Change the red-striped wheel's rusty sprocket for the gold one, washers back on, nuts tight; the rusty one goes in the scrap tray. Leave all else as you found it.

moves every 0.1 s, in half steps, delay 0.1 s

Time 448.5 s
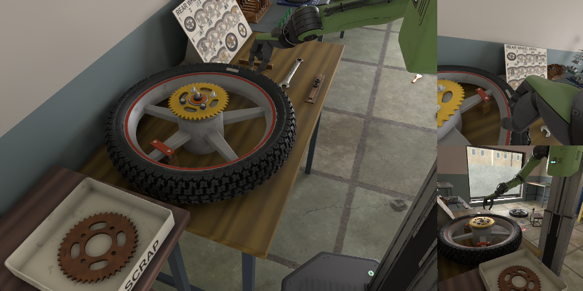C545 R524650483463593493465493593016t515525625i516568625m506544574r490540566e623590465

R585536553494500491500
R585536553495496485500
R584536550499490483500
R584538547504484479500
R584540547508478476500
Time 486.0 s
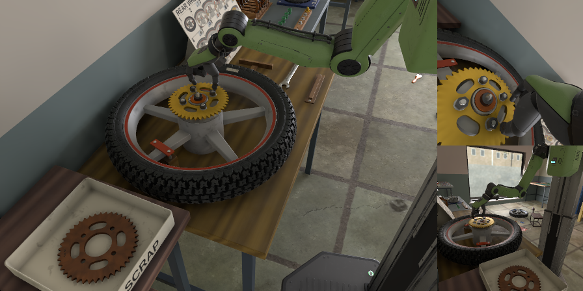C545 R484652467507599514410500544032t515516624i515582626m506544574r490540566e573615436

R501502503
hold
hold
hold
hold
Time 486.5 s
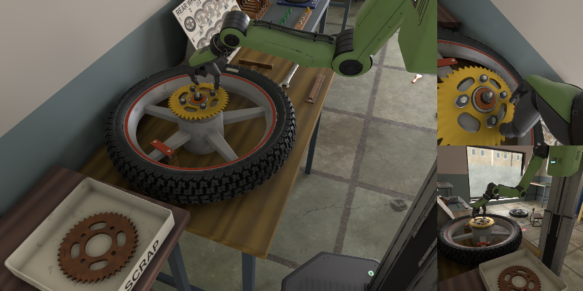C545 R484652467507599514410500544031t515515624i515579625m506544574r490540566e575615436

R500498500
hold
hold
hold
R497500501t500497500i500503500
R494500501t500495500i500504500
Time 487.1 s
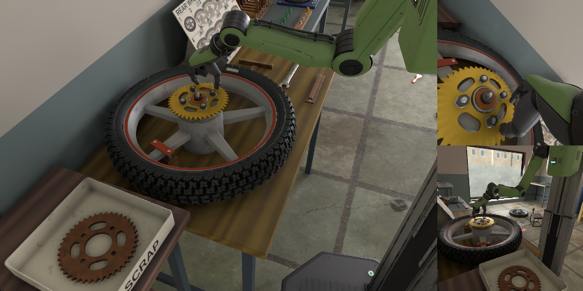C545 R484652467507599515410500544032t515515624i515579625m506544574r490540566e574615436

R493500503t500494500i500505500
R493500503
R493500503t500495500i500505500
R493500503i500503500
R493498503t501494500i500506500
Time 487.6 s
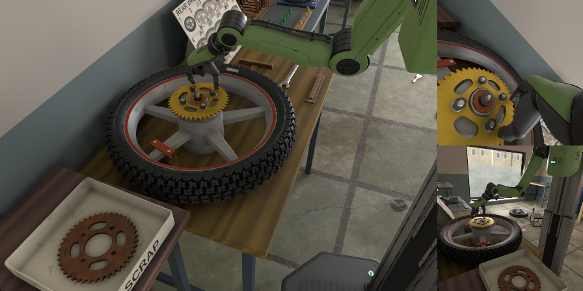C545 R483652468507599515410500544043t515507624i515587625m506544574r490540566e573615436

R493498503t500497500i500503500
R493500503t500494500i500506500
R493500500
R492500490497500501500
R493502481496500502500
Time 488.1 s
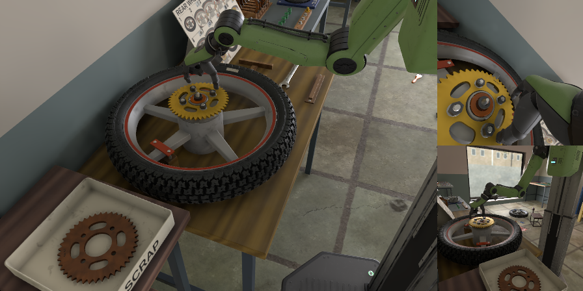C545 R481652468507599514410500544053t515501624i515593626m506544574r490540566e571614437

R499502478496500502500
R508500479497500501500
R508500479497500501500t503499500
R504500479496500502500
R493500481496500502500t505499501
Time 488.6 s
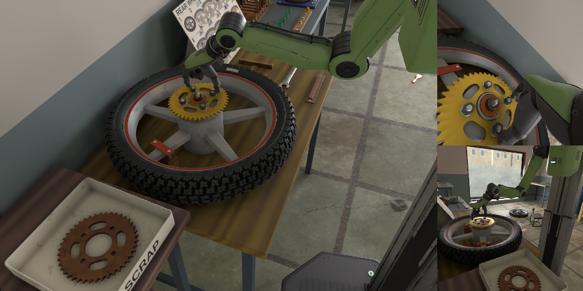C545 R482652463505599511410500543054t512499624i515593626m506544574r490540566e572616433

R485500486496500502500t506500501
R478498494
R477498500497502501500t505504501
R478498510t503506501
R482500515501500498500t501506501
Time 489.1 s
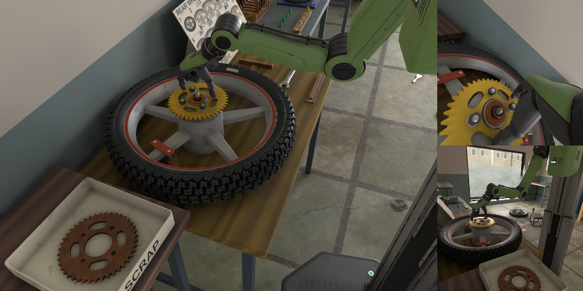C545 R477652461505600508410500544057t519497624i515593626m506544574r490540566e569615432

R490500520503500499500t498505500
R499500521504500500500t496504500
R507500519506500499500t494503500
R514502516t492501500
R521502508504498498500t490497499
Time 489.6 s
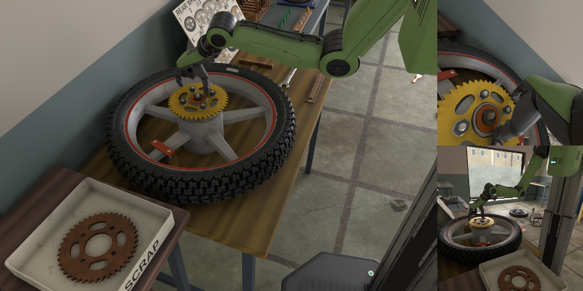C545 R476652466505599511410500544047t519506625i515593626m506544574r490540566e567614435

R524502499t493495499
R525502490t495492499
R522500483498500499500t497490499
R514500478497500501500t501490499
R505502477496500502500t504492499
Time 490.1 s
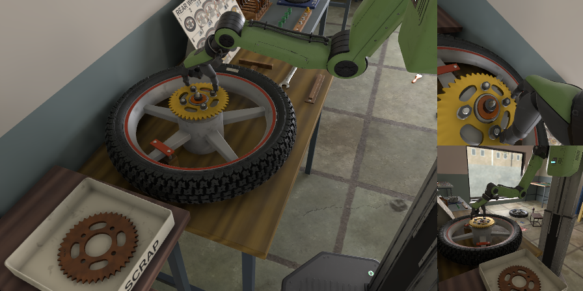C545 R481652464506599512410500544052t509501624i515593626m506544574r490540566e571615434

R494500482496500502500t505496500
R485500486t505499500
R481500493497500501500t503501501
R478500501t502504501
R479500508t501506501
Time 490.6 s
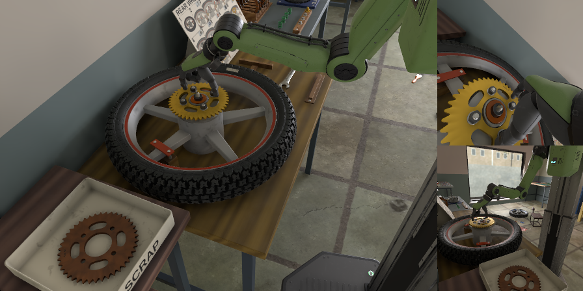C545 R478652461504600509410500543061t515493623i515593626m506544574r490540566e569615432

R482500515t501509501
R488500519503500499500t499510501
R496500521504500498500t497510501
R506500520504500498500t494508501
R516502517504500498500t491504500
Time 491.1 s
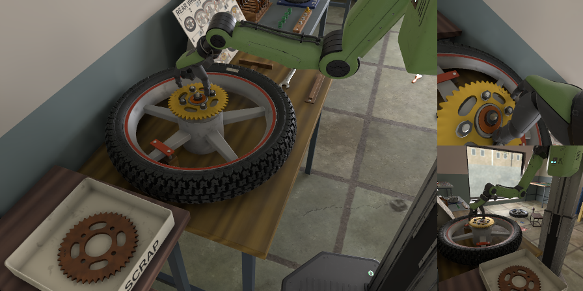C545 R475652465505599510410500544049t521505625i515593626m506544574r490540566e566614434

R524504508t491500500
R524502499t494496499
R522500490t498494499
R517500484t501492499
R512500481t503493500
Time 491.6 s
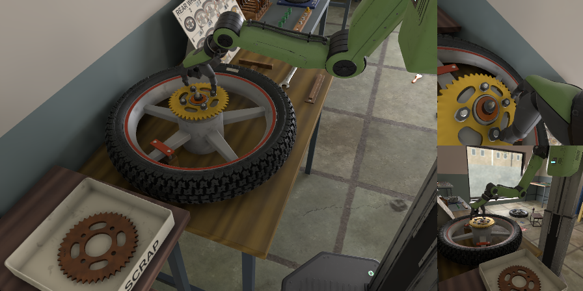C545 R481652465506599512410500544049t509505624i515593626m506544574r490540566e571615435

R503500480497500501500t505493500
R493500481496500502500t507494500
R486498484496500502500t506498500
R481498493
R477500502t503502501
